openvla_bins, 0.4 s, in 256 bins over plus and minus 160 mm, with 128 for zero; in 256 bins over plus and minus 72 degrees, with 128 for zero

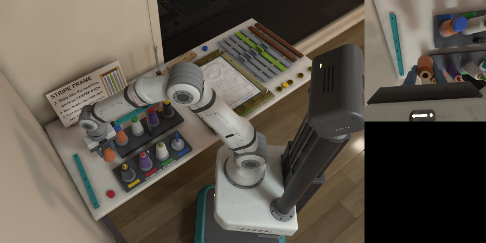R -297 116 1200, 4 58 82, 82 -49 31, 41. Base. Camera 1998, -4 -57 -82

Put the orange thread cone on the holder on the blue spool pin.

191 92 117 128 128 128 72 128 128 128
